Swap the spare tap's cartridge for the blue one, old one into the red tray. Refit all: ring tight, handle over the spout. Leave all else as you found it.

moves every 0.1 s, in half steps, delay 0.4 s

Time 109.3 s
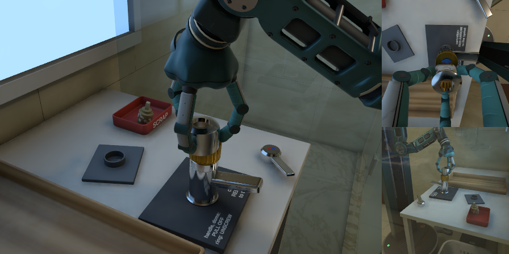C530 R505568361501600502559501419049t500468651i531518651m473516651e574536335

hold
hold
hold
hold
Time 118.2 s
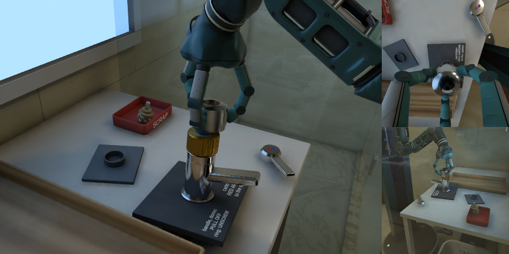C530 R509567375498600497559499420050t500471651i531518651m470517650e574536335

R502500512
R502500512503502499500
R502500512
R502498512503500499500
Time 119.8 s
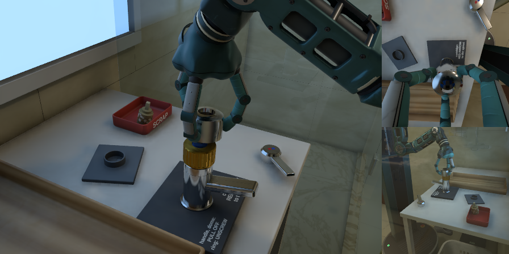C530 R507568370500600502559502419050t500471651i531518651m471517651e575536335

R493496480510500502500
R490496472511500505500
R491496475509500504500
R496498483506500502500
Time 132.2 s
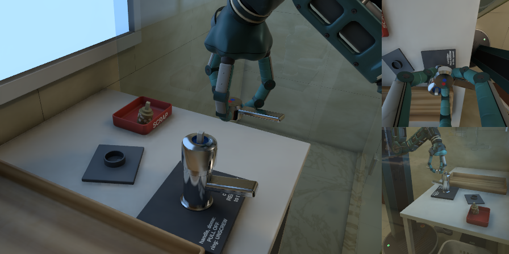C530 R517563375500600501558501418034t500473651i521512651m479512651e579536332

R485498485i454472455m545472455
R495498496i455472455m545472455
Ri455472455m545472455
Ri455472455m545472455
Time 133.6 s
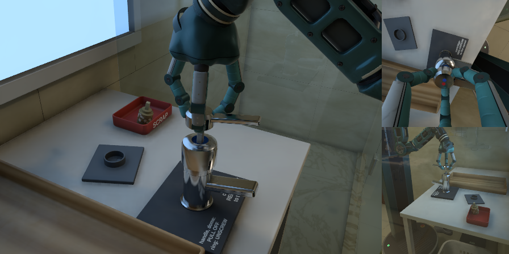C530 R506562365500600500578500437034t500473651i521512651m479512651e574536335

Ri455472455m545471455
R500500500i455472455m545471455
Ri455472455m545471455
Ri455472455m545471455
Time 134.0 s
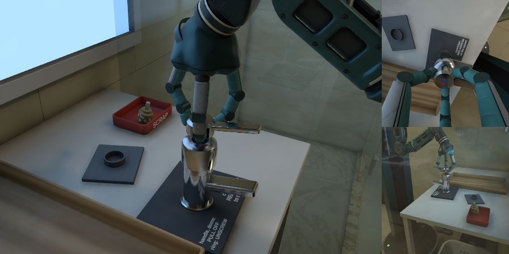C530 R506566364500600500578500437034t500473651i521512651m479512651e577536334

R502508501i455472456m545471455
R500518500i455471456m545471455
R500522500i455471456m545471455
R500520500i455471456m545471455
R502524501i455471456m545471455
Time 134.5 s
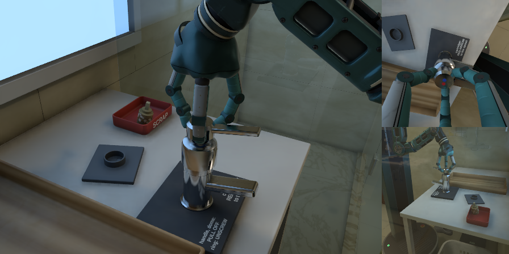C530 R506566364500600500578500437034t500473651i521512651m479512651e577536334

R502530501i454473455
R500530500
hold
hold
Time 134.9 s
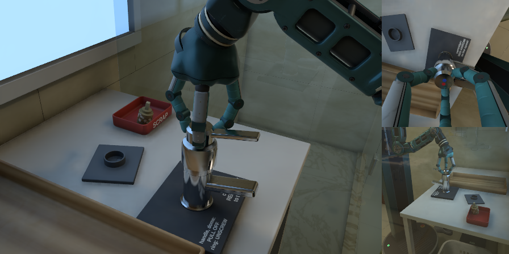C530 R506569364499600501578501437033t500473651i521512651m479512651e578536334

R499520502
R499512502
R499506502
R499500502
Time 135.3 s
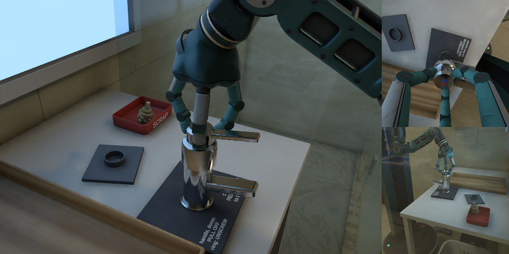C530 R506569364498600501578502437033t500473651i521512650m479512650e579536334

R499496502
hold
R499496502
hold
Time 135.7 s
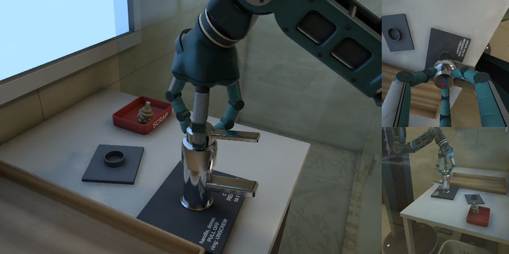C530 R506569364499600501578501437033t500473651i521512651m479512651e578536334

hold
Rt500524489i472484482m528484482
Rt500499500i499500500m501500500
Ri501500500m500500501
Rt500499500m499500500
Rt500499499i500500499m500500499
Rt500498500i501500500m499500499
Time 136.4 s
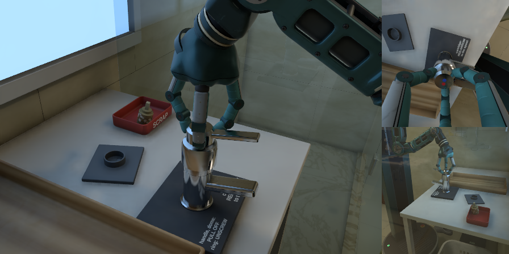C530 R506569364500600500578500438034t500473651i521512651m479512651e578536334

R500500500t500490500i509505500m491505499
Rt500485501i517510500m484509500
Rt500481501i520511500m480511500
Rt500484501i516509501m484509501
Rt500491501
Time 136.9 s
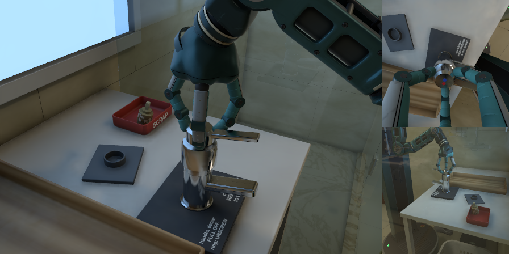C530 R506568364500600500578500437040t500470651i524514652m476514652e578536334

hold
hold
hold
hold
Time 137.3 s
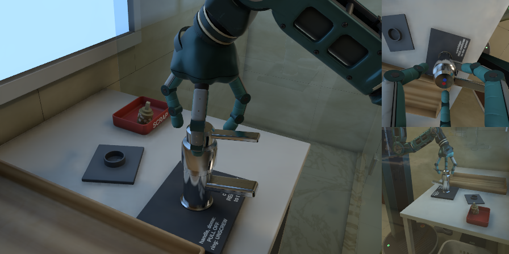C530 R506568364500600500578500437081t500450652i542524652m458524652e578536334

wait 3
R500490500
R500474500
R502456501500502500500
R503444503498504499500
R509444510500512500500
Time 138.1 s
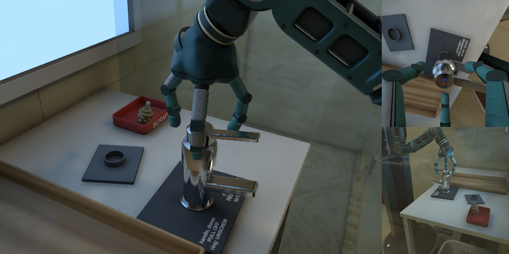C530 R506568364500600500578500437090t500447653i546526653m454527652e578536334

R518456519500522500500
R527466524500530500500
R529470528500534500500
R529472530500536500500
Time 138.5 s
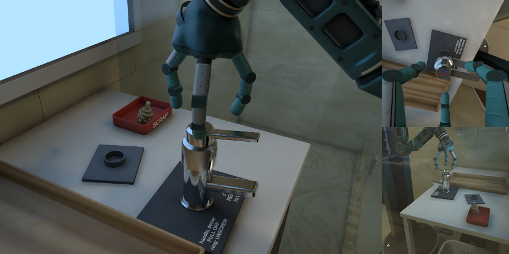C530 R507558365500600500576500436090t500447653i546527653m454527652e574536335

R527472529499536497500
R524474525499530497500
R519480521501524498500
R514488513501516498500
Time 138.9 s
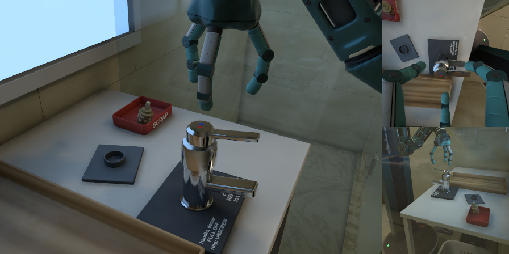C530 R512551370499600500560501420090t500447653i546527653m454527652e570536337

R507494505500508500500
R502498501
hold
hold
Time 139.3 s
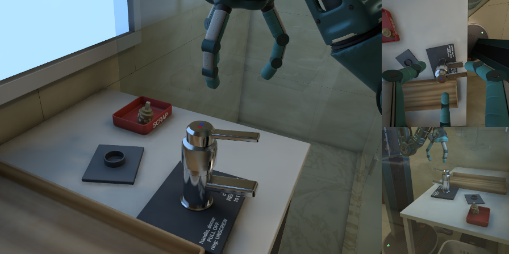C530 R517546375500600500542500409090t500447653i546527653m454527652e566536339

hold
hold
hold
hold
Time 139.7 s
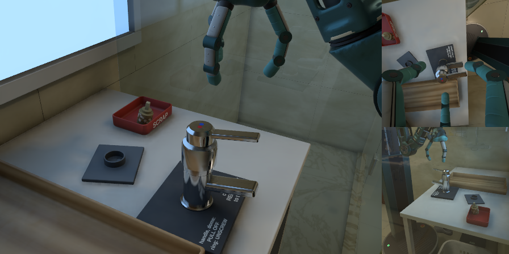C530 R518545376500600500540500408090t500447653i546527653m454527652e565536339

hold
hold
hold
hold
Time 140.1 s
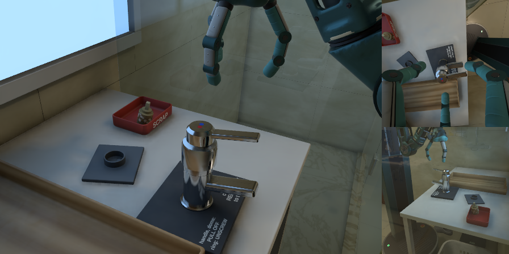C530 R518545376500600500540500408090t500447653i546527653m454527652e565536339

hold
hold
hold
hold
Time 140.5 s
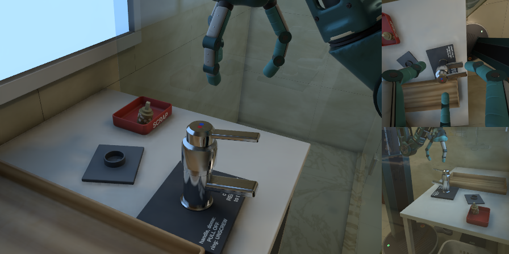C530 R518545376500600500540500408090t500447653i546527653m454527652e565536339

done
